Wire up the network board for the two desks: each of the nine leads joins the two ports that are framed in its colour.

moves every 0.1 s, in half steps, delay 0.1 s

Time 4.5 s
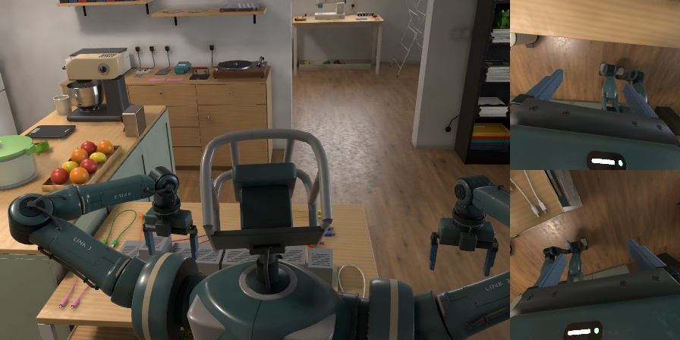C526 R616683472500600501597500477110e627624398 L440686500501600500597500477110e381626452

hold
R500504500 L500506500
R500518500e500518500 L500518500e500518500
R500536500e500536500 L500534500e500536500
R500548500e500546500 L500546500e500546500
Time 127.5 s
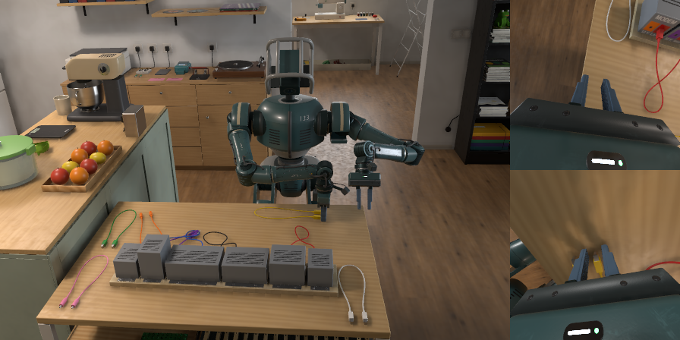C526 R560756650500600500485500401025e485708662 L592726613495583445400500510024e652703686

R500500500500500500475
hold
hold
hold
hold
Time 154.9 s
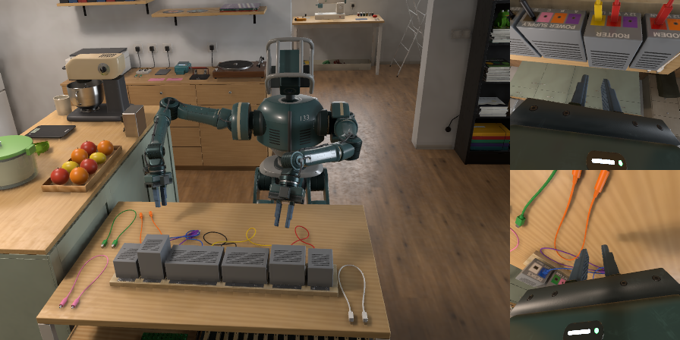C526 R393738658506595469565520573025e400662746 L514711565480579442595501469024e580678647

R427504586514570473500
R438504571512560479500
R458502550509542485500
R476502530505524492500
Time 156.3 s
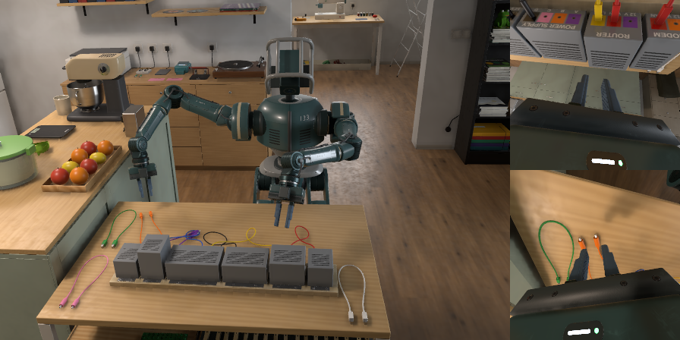C526 R378739675510596474594500534025e403655751 L514711565480579442595500469024e580678647

hold
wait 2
R498500502e497518514
Re494534523
Re492542521
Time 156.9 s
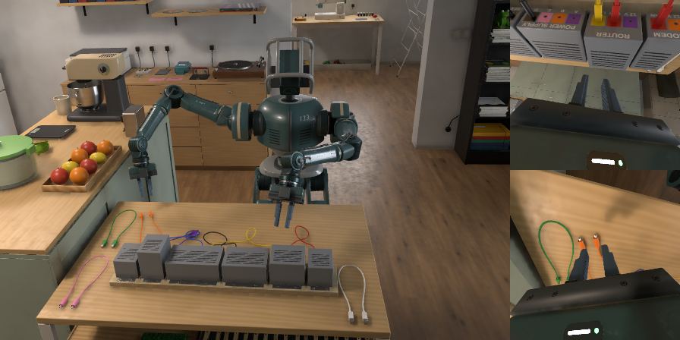C526 R378739676510596474594500534025e403658753 L514711565480579442595500469024e580678647

Re493538517
Re495534516
R500500502e495534512
Re497534514
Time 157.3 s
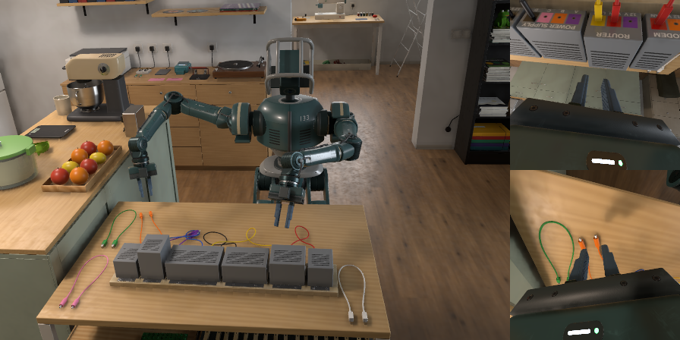C526 R378738675510596474594500534025e402666757 L514711565480579442595500469024e580677647

R500502502500502500500e497534510
Re497534508
Re499530510
Re499530506
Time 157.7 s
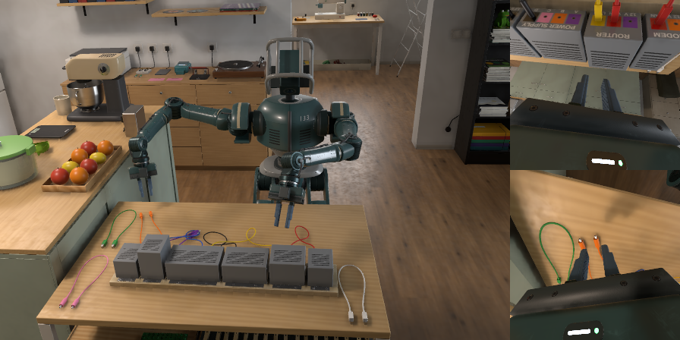C526 R378739676509596474594500534025e401673759 L514711565480579442595500469024e580678647

Re498530504
Re498532504
R498502502e498530502
Re498530504
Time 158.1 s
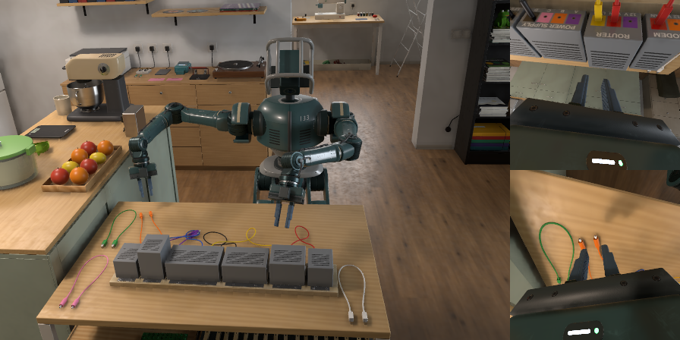C526 R378738675509596474594500534025e401679760 L514711565480579442595500469024e580678647

Re500530502 Le500502500
R502500500e502530500
Re502530502
Re502532500
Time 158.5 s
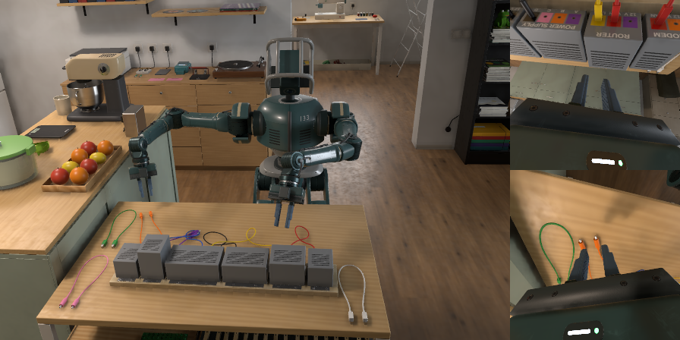C526 R378738675509596474594500534025e401686760 L514711565480579442595500469024e580678647

R500502500e502532498
Re502532496
R500502502500500498500e504536498
Re504534496
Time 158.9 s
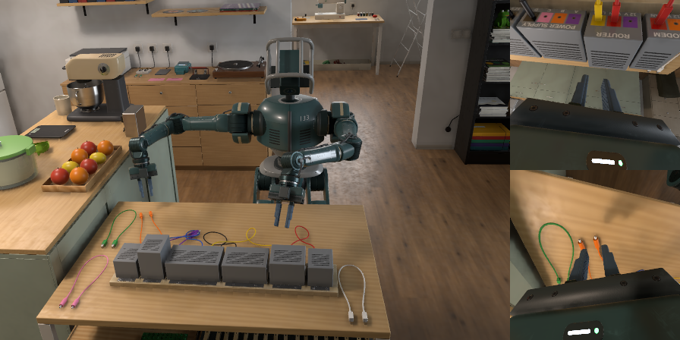C526 R378739675509596474594500534025e402693760 L514711565480579442595500469024e580678647

Re503534492
hold
hold
hold
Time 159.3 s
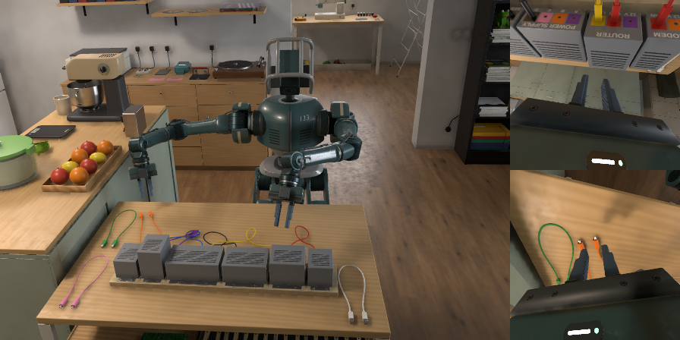C526 R378738676510596474594500534025e402697759 L514711565480579442595500469024e580678647

R500500498
hold
hold
R502502496506500503500
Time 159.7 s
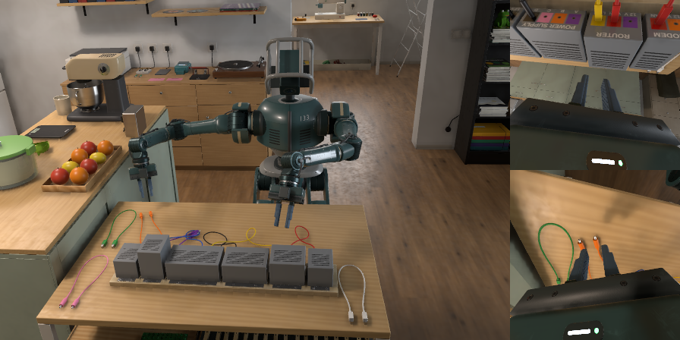C526 R378739675510596474594500534025e402697759 L514711565480579442595500469024e580678647

R505504492517500507500
R507512483529502510500
R508522479535504511500
R507536483529502510500
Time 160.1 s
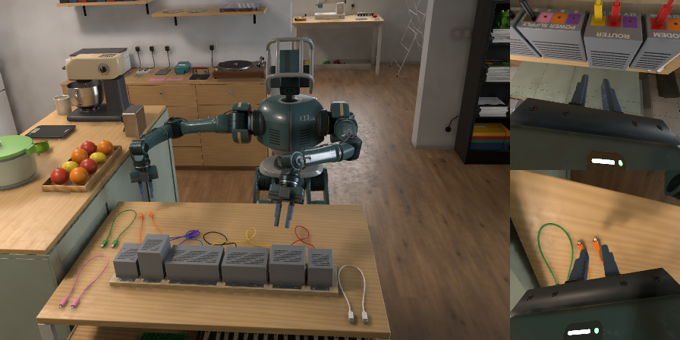C526 R379741672503600492595500532025e398690750 L514711565480579442595500469024e580678647

R503548490517500507500
R502554496506500501500
R502556500502502500500
R500546500
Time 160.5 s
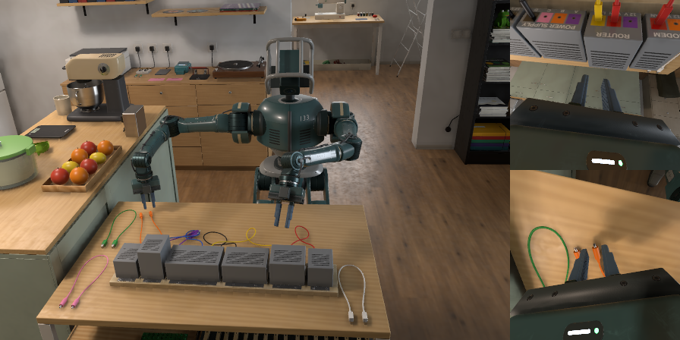C526 R380752671500600500595500532025e397687744 L514711565480579442595500469024e580678647

R500530500500500500475
R500514500
hold
hold
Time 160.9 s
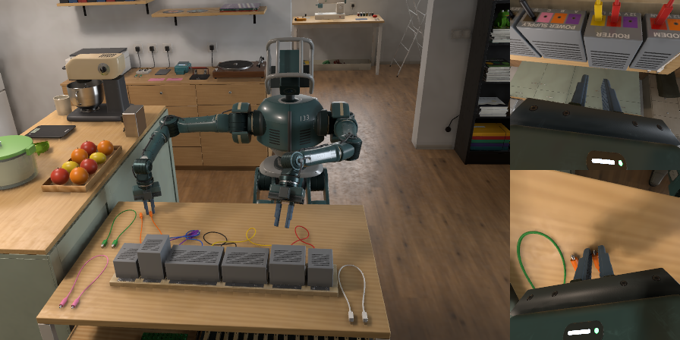C526 R380756671500600500595500532012e397686743 L514711565480579442595500469024e580678647

hold
hold
R500486500 L500494506500496504500
R500468500500498500500 L501486514503492510503
R500436498496492498500 L502472526504486520500
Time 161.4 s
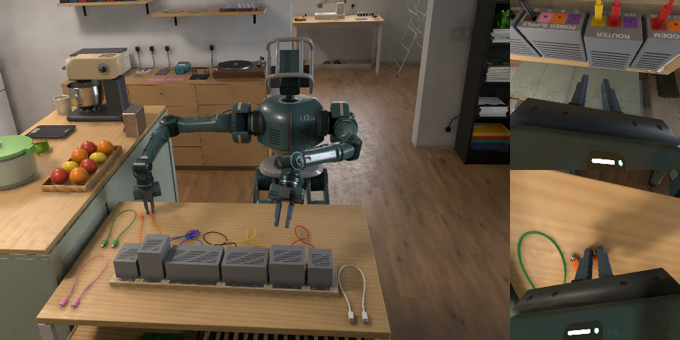C526 R380754671500600500595500532011e397686744 L514710566480579442595502470024e582677647

R502406498494484497500 L503460536506480530500e546488498
R502378496483468493500 L506448546511472539500
R503362494471452492500 L506442552514470543500
R503352490455438496500 L505438556514468545500
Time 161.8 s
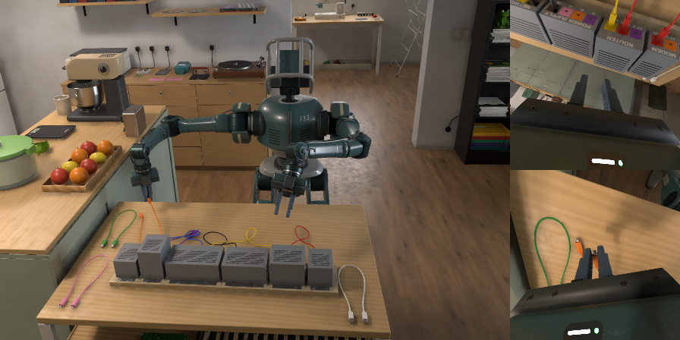C526 R380733670504600491588500548011e398688748 L515701574471576442596527488027e593676647

R507350485444428501500 L505438556516468547500
R519350482436424507500e505520512 L505438556518470547500
R536348477431426514500e502518500 L506440554520470547500
R558346471426428522500e502516498 L504438554522470546500
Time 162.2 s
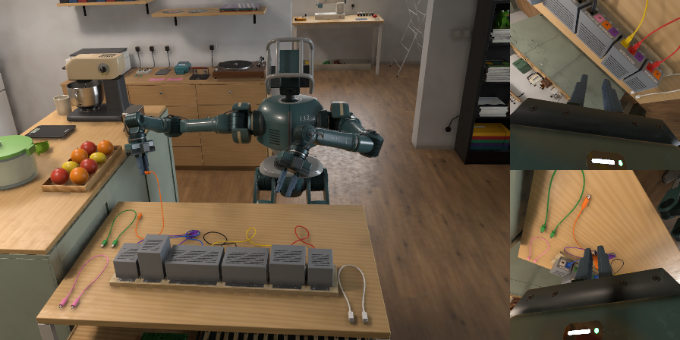C526 R383701668516589457553529580011e399692751 L516687586459571442581557513027e603675649

R580346467424432528500e500506494 L505438556522472544500
R603342461421436535500e497500486 L505438556524474544500
R623340458419440541500e494492478 L506438554526474544500
R637340456418446547500 L504438554528474546500
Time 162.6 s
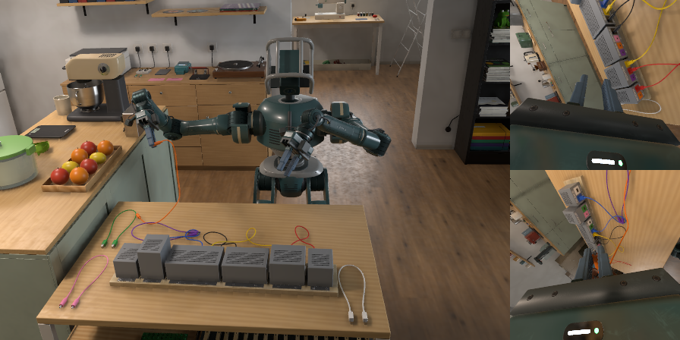C526 R401668661528560425502578563011e398692748 L517674598448565444553576538027e608675650

R643342458416452549500 L505438556528476546500
R645348458416460549500 L505438556528478544500
R647360458420468547500 L507438556530478544500
R645390460437478537500 L507438556534478543500
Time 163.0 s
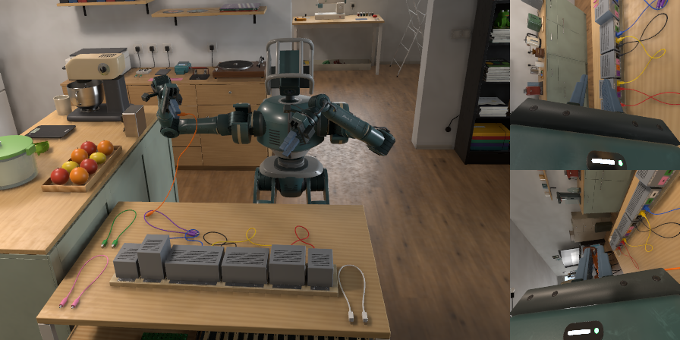C526 R432635652541522411457590503011e397683742 L518660610438557446518578561027e611675651

R645422462454486526500 L505438556534480543500
R645458462473492514500e506426451 L505436556534482541500e506484503
R643484462e512418449 L506438554536482541500e506482503
R641496462e521410442 L507436556538484541500
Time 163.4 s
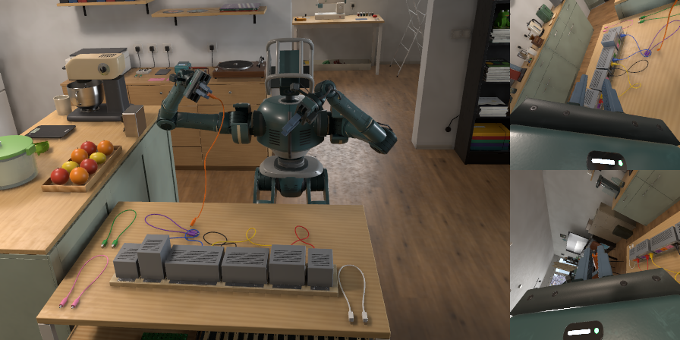C526 R462620644547504412443578473011e398667731 L520647621429549449485561578027e613672652

R639504462e533408433 L505438556538486541500
R630502465e543410432 L505438556540486541500
R616500470500498500500e547420436 L505438556540488541500
R594500476e546436444 L500444550537490537500
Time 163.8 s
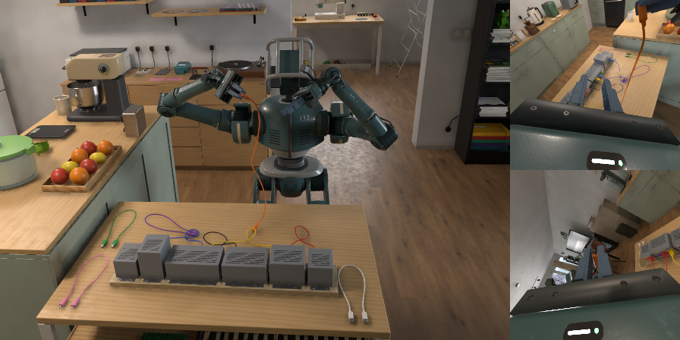C526 R491620637546504412443578473011e406648717 L521633633421539453462529588027e612668652

R575502480e540452454 L493452539535492531500
R549500486 L486466525526494524500
R529500492 L481480512517496517500
R512500497 L482494501509498509500
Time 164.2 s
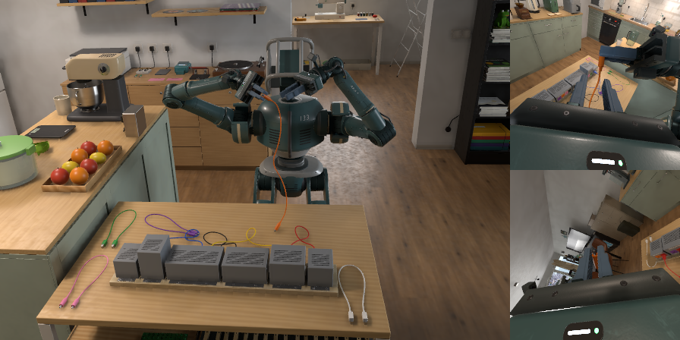C526 R505620633547503412443578473011e413641710 L519624641416532456454500589027e609665652

R502500500 L486502495
hold
hold
L500500498
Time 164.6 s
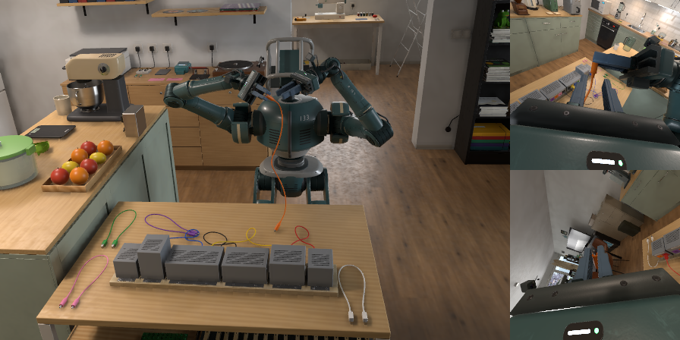C526 R506620633547503412443578473011e413641709 L517624640415531457453496588027e608666651

hold
L498500500
hold
hold
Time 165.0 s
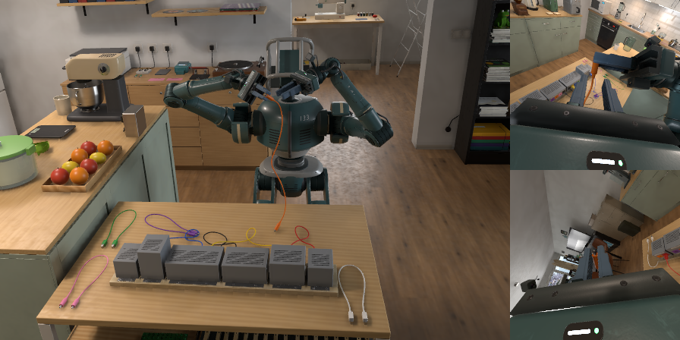C526 R506620633547503412443578473011e413641709 L517624640415531457453496588027e608666651

hold
hold
L500500498
L491502493
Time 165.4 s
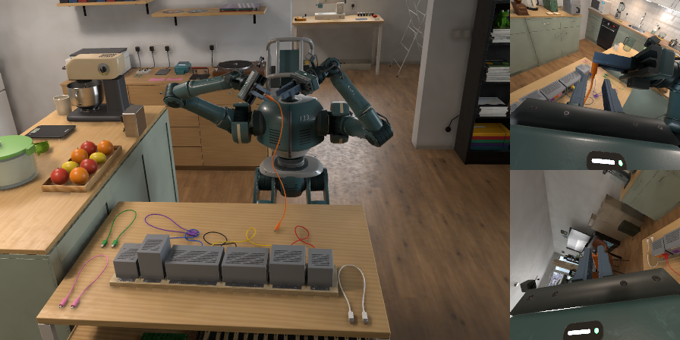C526 R506620633547503412443578473011e413641709 L517624640415531457453496588027e608666651

L481502488500498500500
L470504480
L464506477
L468508481
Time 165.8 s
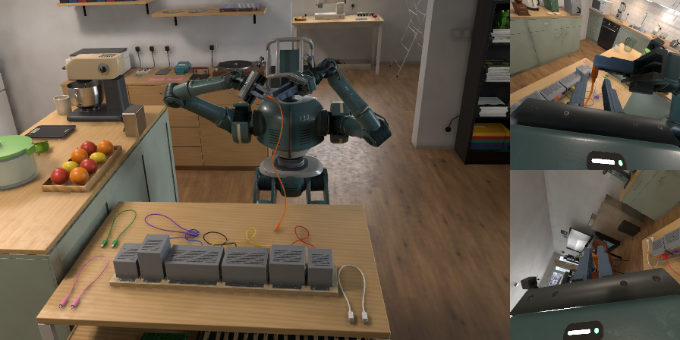C526 R506620633547503412443578473011e413641709 L512625637416531456453496588027e604665650

L481506488
L492502495
hold
hold
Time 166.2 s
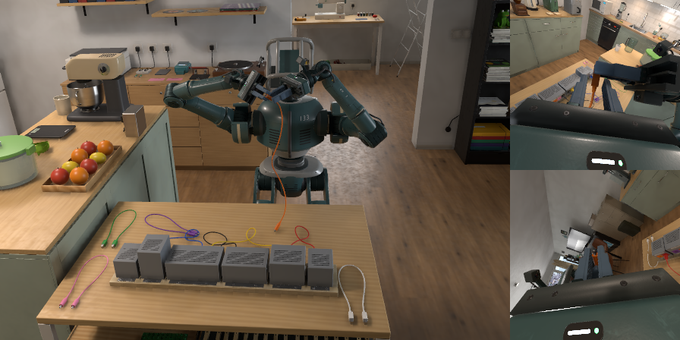C526 R506620633547503412443578473011e413641709 L508626635416531456453497588027e602666650

L500500500500500500472
hold
hold
hold
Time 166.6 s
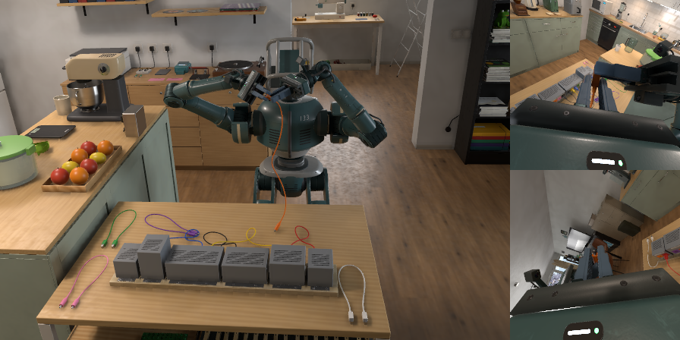C526 R506620633547503412443578473011e413641709 L508626635416531456453497588012e602666650

hold
hold
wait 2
R500500500500500500514
hold
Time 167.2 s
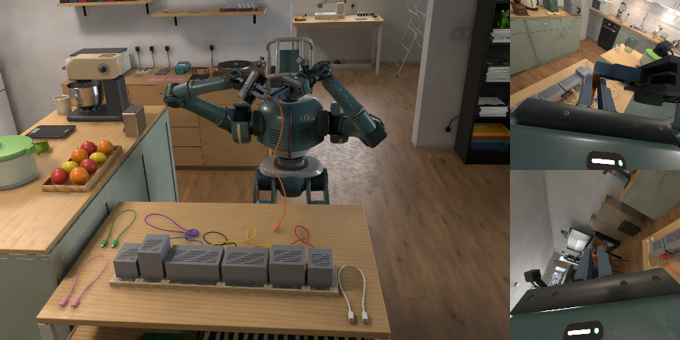C526 R506620633547503412443578472011e413641709 L508626635416531456453496588011e602666650

hold
hold
R498500502
R494498504
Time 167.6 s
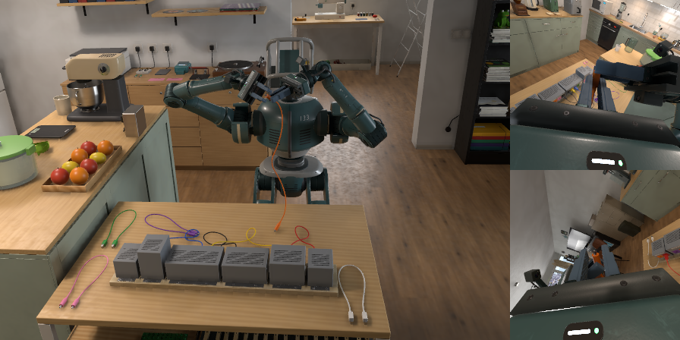C526 R506620633547503412443578472025e413641709 L508626635416531456453497588011e602666650

R489494509 L504506496502498500500
R481490516 L511518485504494498500
R475492518 L523540466508490495500
R471498514502500504500 L538564445513484491500
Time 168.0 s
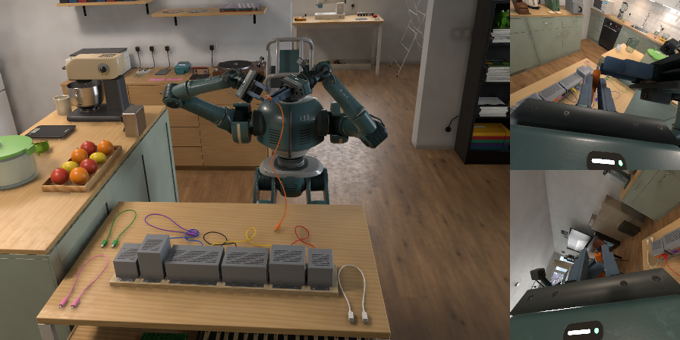C526 R503619635547503412443578472025e411643712 L510628632417533454450495586011e604668650

R474518498505502510500 L552586425517480487500
R480544478507502513500 L563602410521476484500
R490574455510502521500e501506488 L568612404523472484500
R495596434512504527500e510498475 L568614404523470484500
